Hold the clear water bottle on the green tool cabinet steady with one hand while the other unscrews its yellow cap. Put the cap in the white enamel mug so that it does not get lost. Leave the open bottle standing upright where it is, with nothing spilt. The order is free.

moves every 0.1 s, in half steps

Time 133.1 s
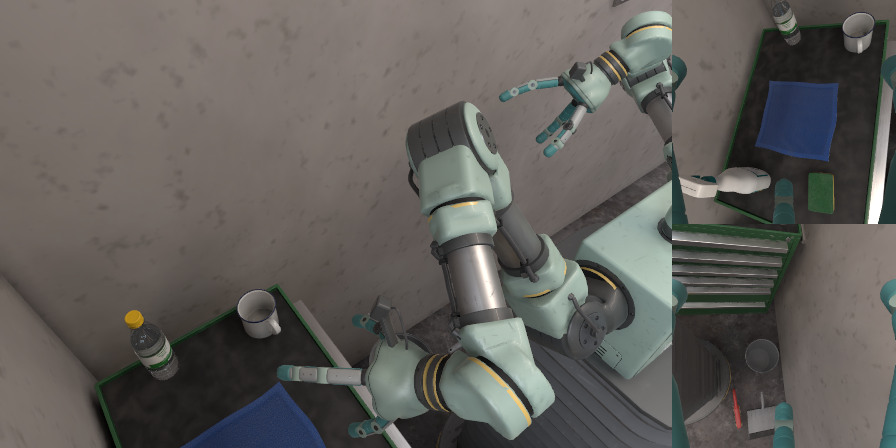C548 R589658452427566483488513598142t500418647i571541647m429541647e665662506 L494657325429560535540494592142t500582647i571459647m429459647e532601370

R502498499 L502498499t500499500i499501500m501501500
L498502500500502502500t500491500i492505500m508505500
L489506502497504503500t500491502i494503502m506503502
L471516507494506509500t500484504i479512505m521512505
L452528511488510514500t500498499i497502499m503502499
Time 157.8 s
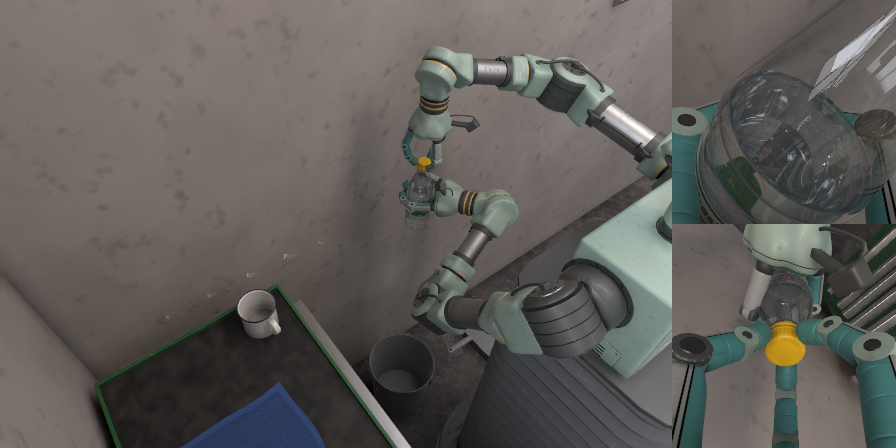C548 R543699476497600499435498424025t500481646i518509646m481512646e613655483 L534730483413516546511414550011t500512640i516491640m490496639e546745403

R503496497502408500500i478495490 Lt502494497
R503496497504380501500t500515493i480493490m519487489e499490496 Lt502494498
R503496497504364501500i483491491m521489489 Lt502494498
R503496497503358503500i486490492m523491490 Lt502494498
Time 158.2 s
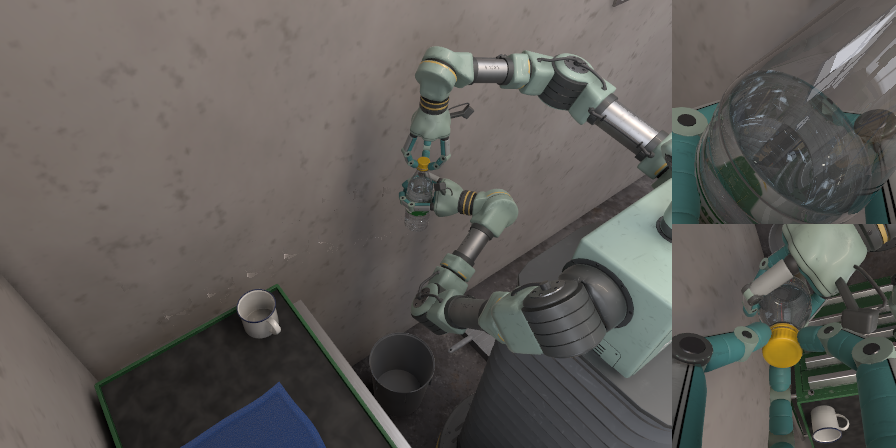C548 R543699476497600499493499400025t500480646i514512645m478509646e613653483 L534730483413516546511414550011t500512641i516491640m490496639e546745403

R503496497504358501500m523492490 Lt502494497
R503496497504356501500 Lt502494497
R503496497504356501500 Lt502494497
R503496495504356501500 Lt502495498
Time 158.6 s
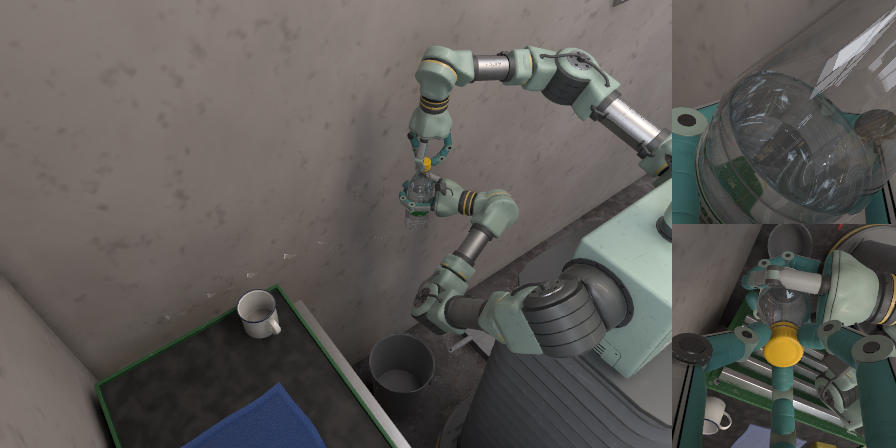C548 R543699476497600499566501425025t500480646i516510646m479511646e614650482 L534730483413516546511414550011t500511640i516491640m490496639e546745403

R503496495504356501500 Lt502495498
R503496495504356501500 Lt502495498
R503496497504356501500e498494493 Lt502494497
R503498497504356501500 Lt502494498
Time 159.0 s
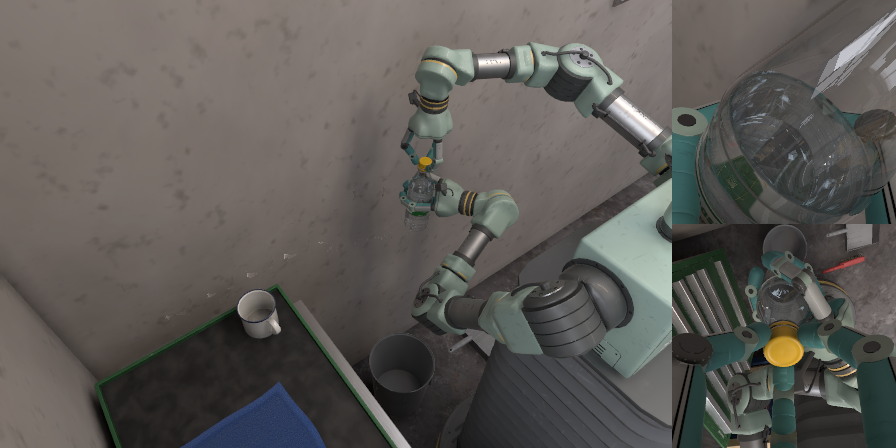C548 R543699476497600499600502494025t500481646i517510646m480511646e615647481 L534730483413515546511414550011t500511640i516491640m490496639e546745403

R503498495504356501500 Lt502495498
R503496495504356501500 Lt502495498
R505496495504356501500 Lt502494497
R505496495504356501500 Lt502494498
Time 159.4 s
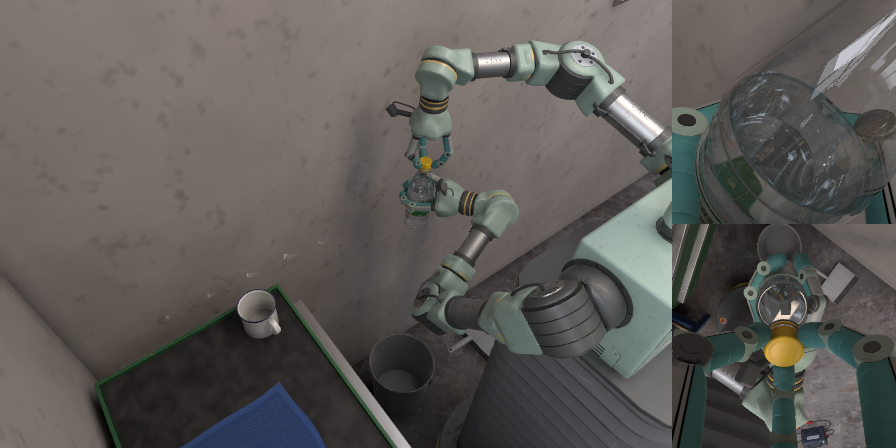C548 R543698476497600499575502567025t500481646i517511646m480511646e615645480 L534730483413515546512414550011t500511640i516491640m490496639e547745403

R505496497504356501500 Lt502495498
R505496497504356501500 Lt502495498
R503496497504356501500 Lt502494497
R503498497504362501500t499513494m520490490 Lt502494497
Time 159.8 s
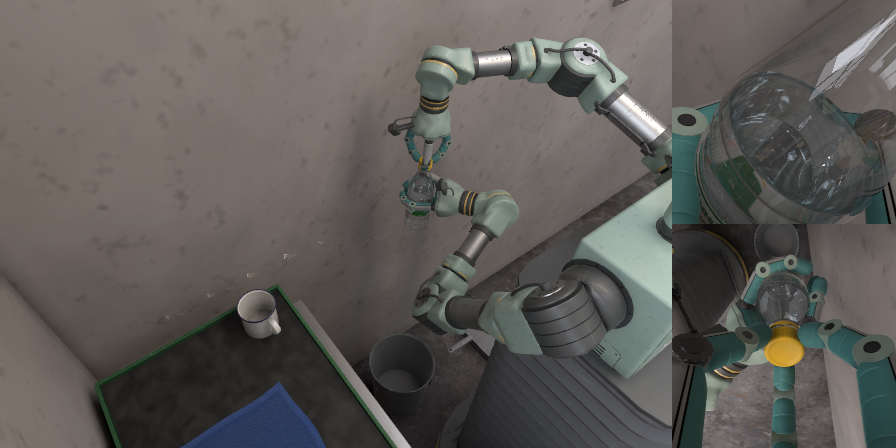C548 R543698475497600499515501599025t500481646i517511646m480512647e615643480 L534730483412515546512415551011t500512640i516492640m490496639e547745403

R503498497502380500500t499509496i488494494m516493493 Lt502494498
R504496499502406500500t499511495i486493493m517491491 Lt502495498
R504492499502442500500t499513494i484492491m519489489 L502494499499500498500t502495498
R504488499t499514494i482491491m520488489 Lt502494497
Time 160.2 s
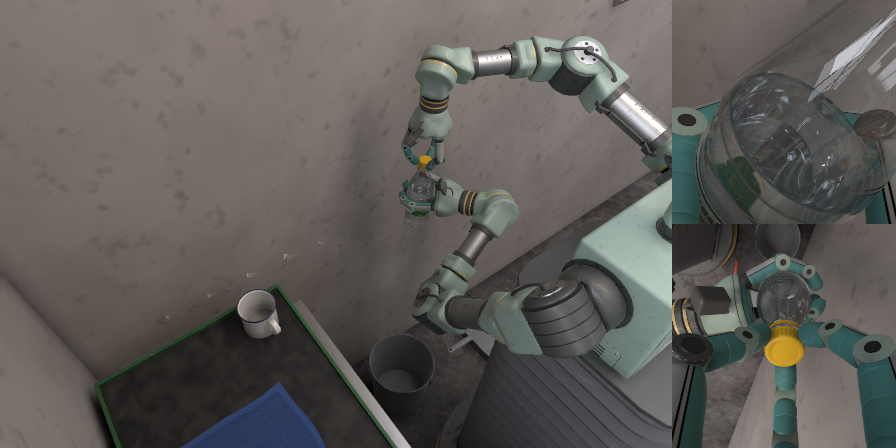C548 R543698475498600499456499590025t500481646i517511646m481513646e615642479 L534730483412516546511415551011t500512640i516492639m490496639e547745403

R504484499t499511495i486493493m516490492 Lt502494498
R505482497t499509496i488494494m514491493 Lt502494498
Rt499509496 Lt502494498
Rt499509496m515491493 Lt502494497
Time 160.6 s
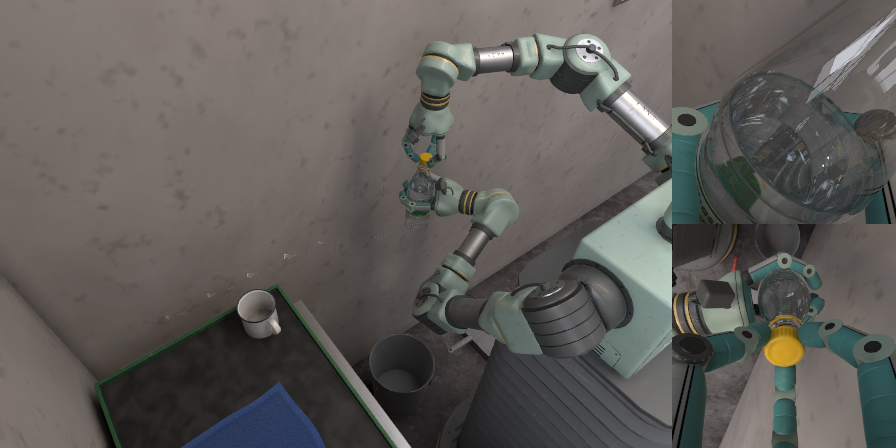C548 R543696475497600500454499589026t500481646i517511646m481512646e615641478 L534730483413516546511415551011t500512641i516492640m490496639e547745403

Rt499509496 Lt502494497
Lt502494497
Lt502494498
Rm516490492 Lt502495497i479516487m515492495
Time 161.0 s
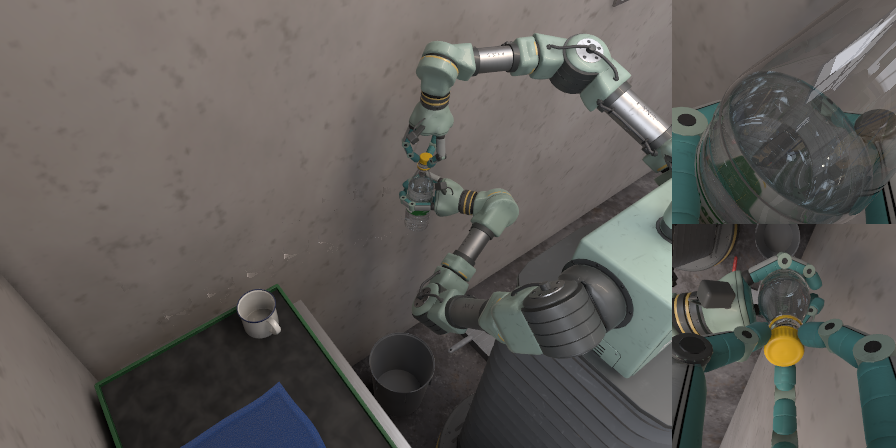C548 R543696475497600500454499589026t500480646i517511646m481512646e615641478 L534730483413516546511415551011t500512640i516492639m490496639e547745403

R502492499t499512495i485494493m517489491 Lt502496499i482515490m512491497
R502482499t499512495 Lt502498499i484514491m510491498
R503466497t499512495 L498494493t501499500i485513493m509490499
R505452497498500501500t499512495 L489494487500498500500t501498500m508490499
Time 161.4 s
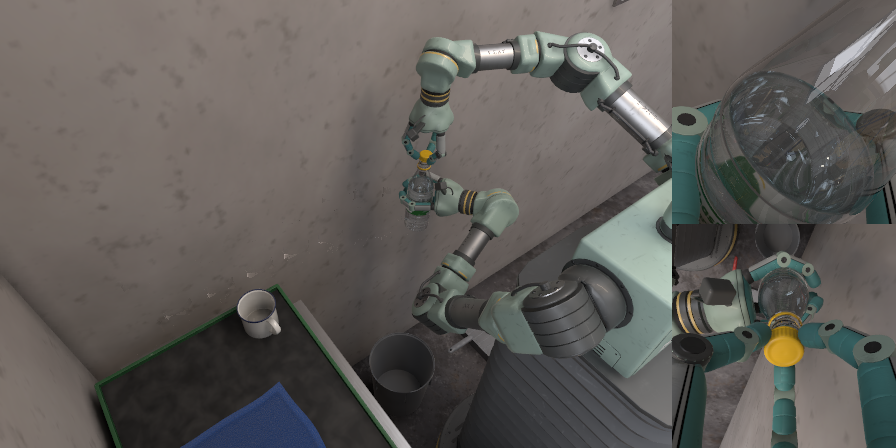C548 R543693476497600499454499589026t500481646i517511646m480512646e615640478 L534730483413516546511415551013t500513641i517492640m490496640e547745403

R503442495495500503500 L475490477500496500500t501498500i486512494
R504440493491502504500 L460488470500492500500t501498500
R500452490483504504500t499512495i485492493m518490491 L442482457498490500500t501497499m508491499e459494476
R501468486476506506500t499512494i485492492m519489490 L424478447498486500500t501497499m507490499
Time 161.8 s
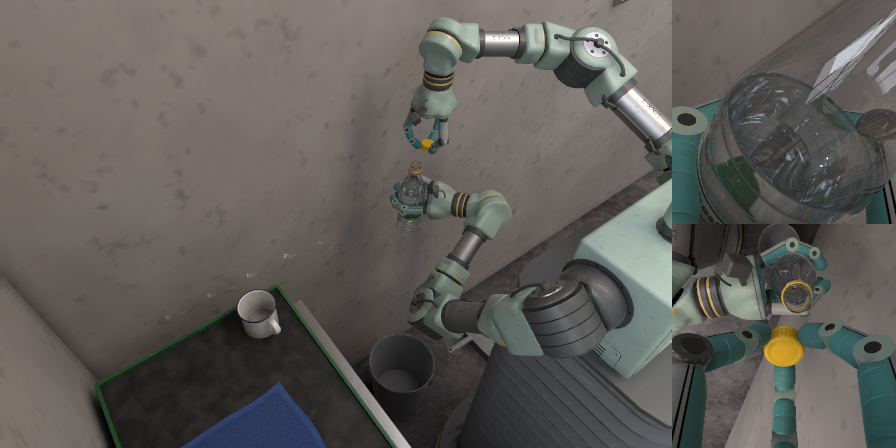C548 R543684474495600494456504589026t500481646i517511646m480512646e616636476 L527728478411516542509415551015t500515642i518491641m489495641e544745400

R500490484467506510500t499512494 L412468438500486500500t501497498i486512493
R498508481462508513500t499512494 L403462433500484500500t501497498
R498520481455508514500t499512494e513566548 L400454430500484500500t501497498
R499526479454508513500 L398448428498484500500t501497499
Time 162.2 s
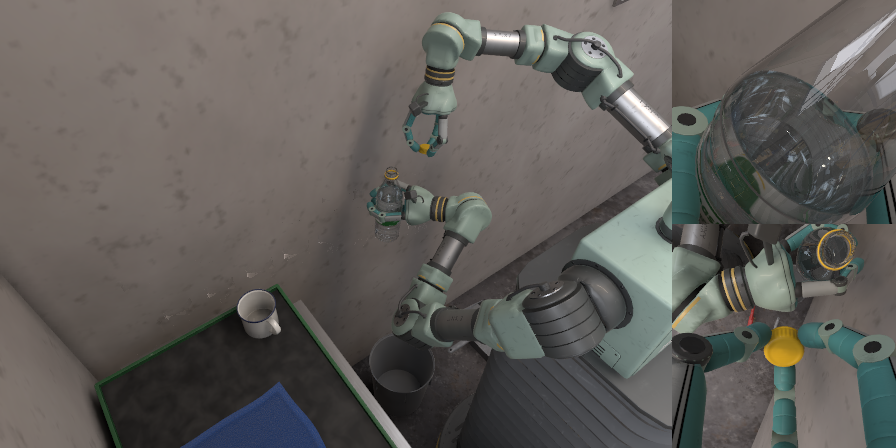C548 R542686471488596473458520589026t500481646i517511646m481512646e618641481 L510723467408516535505415552015t500515642i518491641m489495641e535744393

R499528479454508513500 L398444428498484500500e430468458
R497528479454508513500 L400440428500484500500
R497526479454508513500 L400440428500486500500
R496526481453508515500 L400438428500486500500
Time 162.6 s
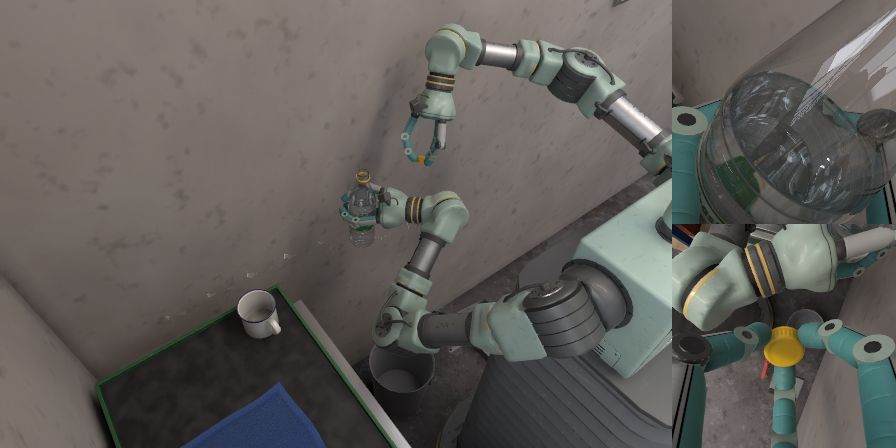C548 R540690467480584450460539583026t500481646i517511646m481512646e621653488 L494714456405516527501415552015t500515642i518491641m489495641e524740386

R498526481453508515500 L400440428500486500500
R498528481453508515500 L400442428500486500500e429444446
R498526481454508513500 L400444428500486500500e428440439
R498526481452508513500 L398446428498488500500e430436434
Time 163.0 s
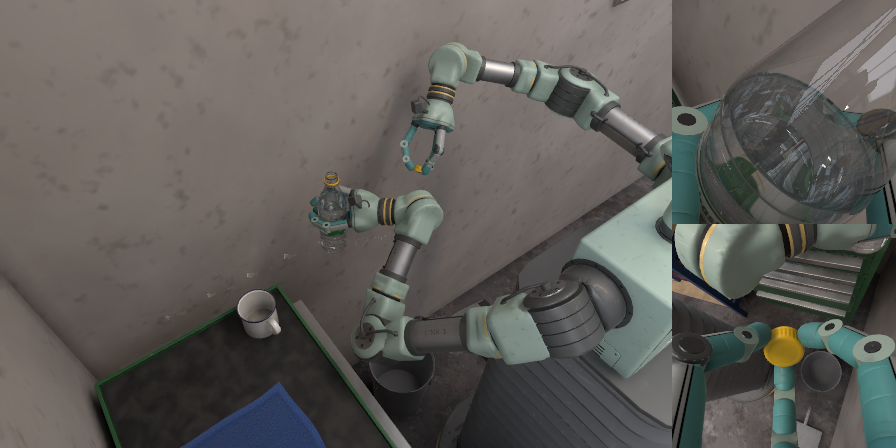C548 R539694465472569434460554574026t500481646i517511646m481512646e624667493 L479707446403515521498414552015t500515642i518491641m489495641e513732377

R499526479452508513500 L399454426499488498500e439440430
R499528479452508513500 L397460426499488498500e448446426
R499526477454508513500t499512495 L395468425500488498500e457452424
R499526477454508513500 L395474425500488500500e467460424
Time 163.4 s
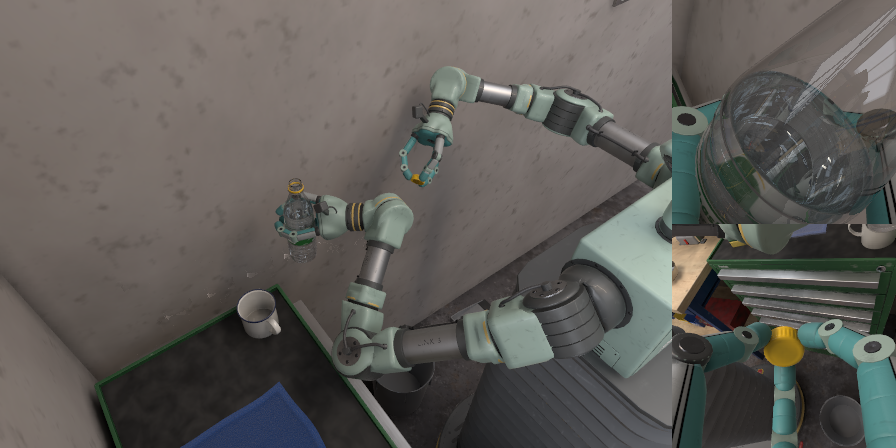C548 R537698461464545418458571557026t500481646i517511646m481512646e627682495 L459701433402516514493415552015t500515642i518491641m489495641e504723365

R501526478454510513500 L393482423500490500500e475466424
R501526478454510513500 L393486423500490500500e481472423
R501524478454510513500 L393490423500492500500e486474431
R502524476454510513500 L393492423500492500500e491476436
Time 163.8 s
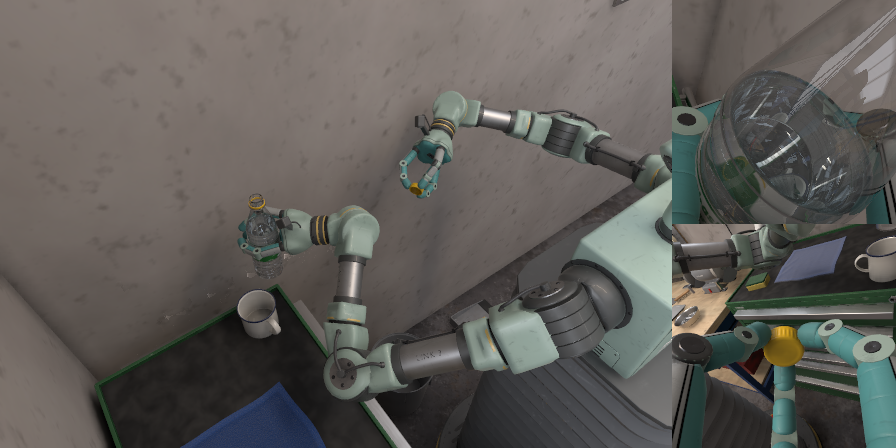C548 R537702457458523412456579542026t500480646i517511646m481512646e630698494 L443699422402516509491415551015t500515642i518491641m489495641e500717352

R502524474454510513500 L393494423498492500500e493478443
R502524474454510513500 L391494422499492498500e495478452
R504522474458510512500 L391494422500492498500e496480458
R503518478463508509500 L391494422500494500500e496482466
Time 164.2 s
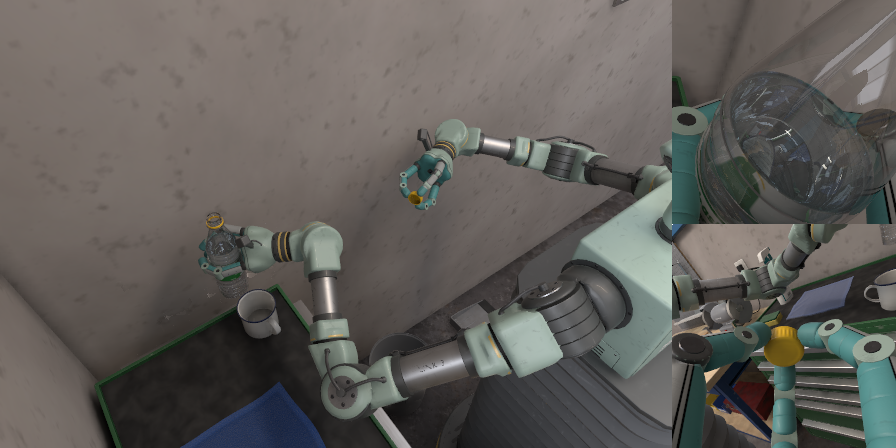C548 R536705453452495413451585522026t500480646i517511646m481512646e633715489 L423699408401516504488415551015t500515642i518491641m489495641e499714343

R504512483471506507500t499512495m520488489 L393494423500494500500e496482472
R505508489480504505500 L393494423e496484481
R504504493487504503500 L391492422500496500500e494482490
R505500495493502502500 L391494424500496500500e494484501
